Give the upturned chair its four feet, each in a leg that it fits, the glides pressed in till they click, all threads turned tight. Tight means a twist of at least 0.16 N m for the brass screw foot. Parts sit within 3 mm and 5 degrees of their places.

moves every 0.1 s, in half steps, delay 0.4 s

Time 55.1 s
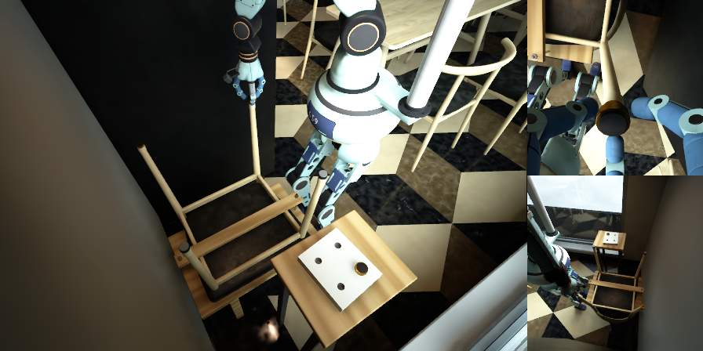C552 R485658461500600500470500595036t500474646i522513646m477513646e514514453

R500500500500390500500
R500500500500388500500
R500500500502386500500
R500500500502388500500
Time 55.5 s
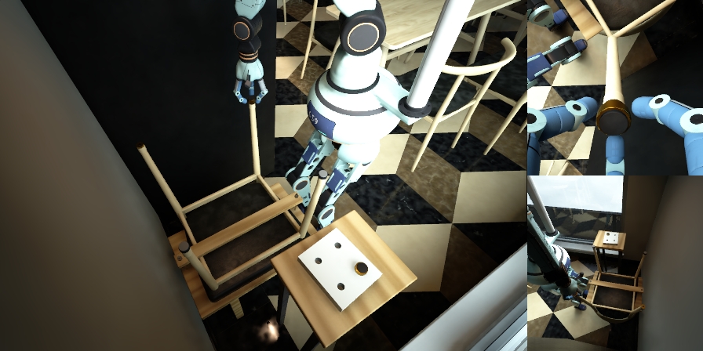C552 R485658461500600500409500541036t500474646i523513646m477513646e514514453

R502502500500388500500
R502502500500388500500
R500500500500388500500
R500500500500386500500
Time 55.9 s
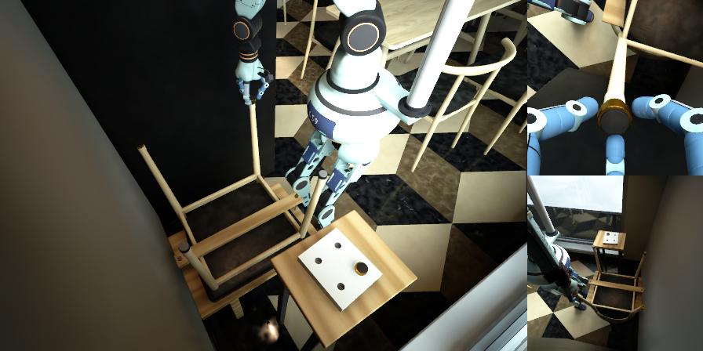C552 R485658461500600500408500461037t500474646i523513646m477513646e514514453

R500500500500388500500
R500500500502388500500
R500500500502388500500
R502502500500388500500
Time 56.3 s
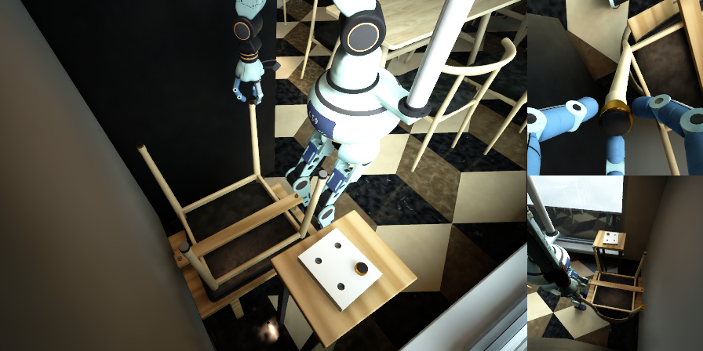C552 R485658461500600500468500405037t500474646i523513646m477513646e514514453

R502502500500396500500
R500500500500436500500
R500500498500476500500
R500500500
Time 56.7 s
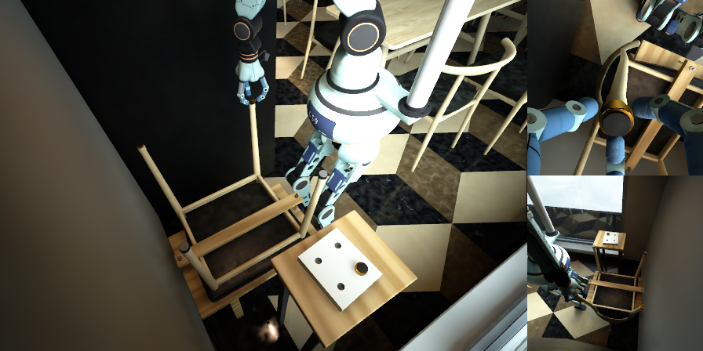C552 R485658461500600500548500412037t500474646i523513646m477513646e514514452

R500500500500500500500
Rt500504500i497498500m503498500
R500500500500504500500
R500500500500508500500t500504500i496498500m503498500
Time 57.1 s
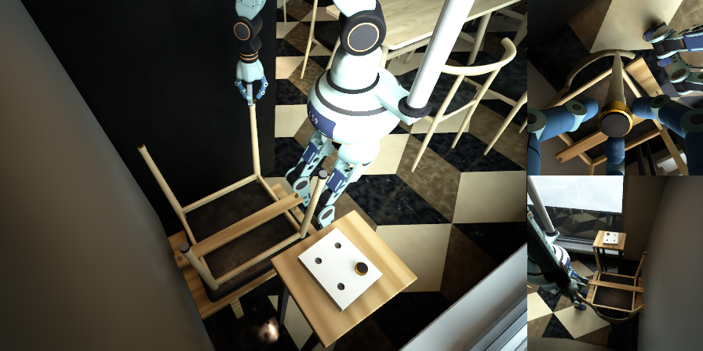C552 R485658461500600500584500446037t500474646i523513646m477513646e514514453

R500500500500510500500t500504500i496498500m503498500
R500500500500516500500t500499500m504498500
R500500500500552500500t500502499i497499499m503498499
R500500500500590500500t500508496i490495495m509494495
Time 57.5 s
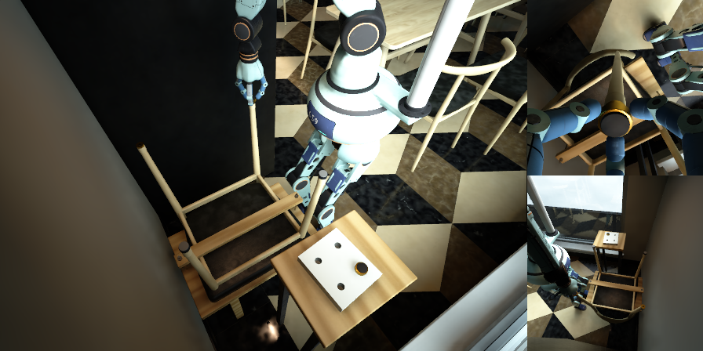C552 R485658461500600500583500445031t500477646i520511646m480512646e514514453

R500500500500606500500t500514494i483492491m515490491
R500500500500612500500t500511496i486493493m512491493
R500500500500612500500t500512495i484493492m514490492
R500500500500612500500t500513494i483492491m515488491
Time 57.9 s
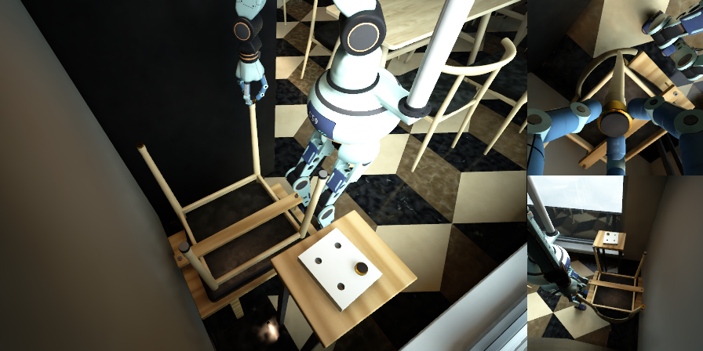C552 R486658461500600500565500424028t500478646i519510647m481512647e514514453

R498500500498614500500i482491491m516488491
R498500500498612500500
R500500500500610500500
R500500500500612500500
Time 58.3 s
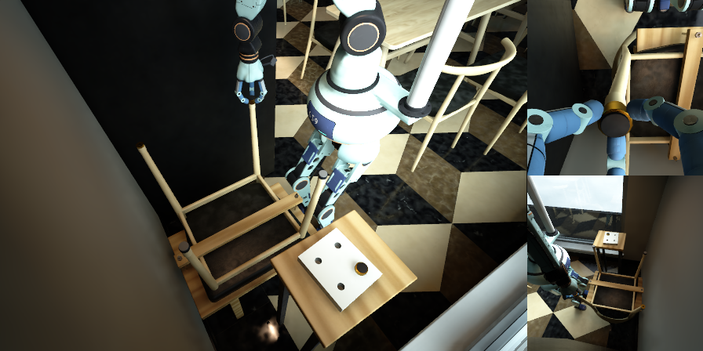C552 R486659461500600500488500401026t500479646i518510646m482512646e514514452

R500500502500612500500
R500500502500612500500
R500500500500612500500
R500500500500612500500
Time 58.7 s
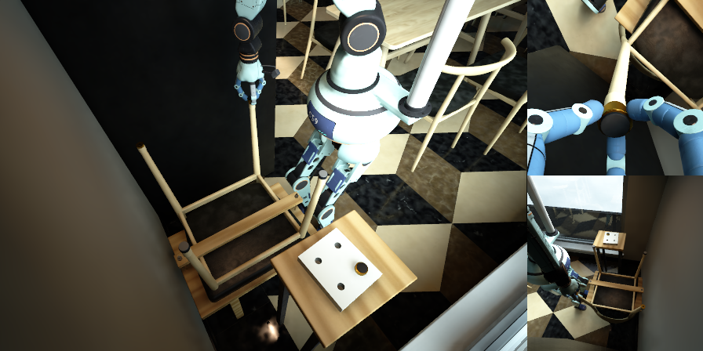C552 R486659461500600500419500442026t500479646i518510646m482511646e514514453

R500500502498612500500i481492490m515487490
R500500502498614500500
R500500500500612500500
R500500500500610500500
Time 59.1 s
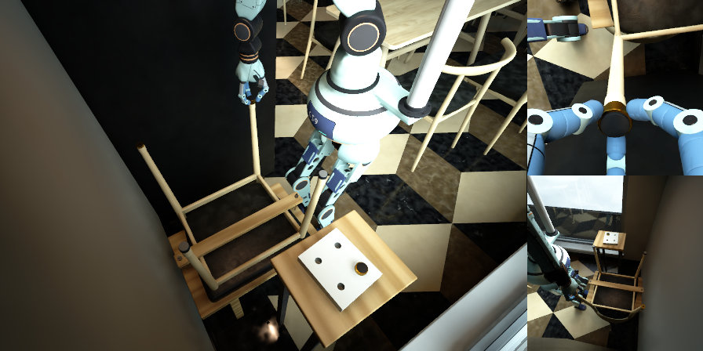C552 R485659461500600500402500521026t500479646i518510646m482512646e514514452

R500500500500610500500
R502500500500614500500
R502500500500610500500
R502500500500610500500
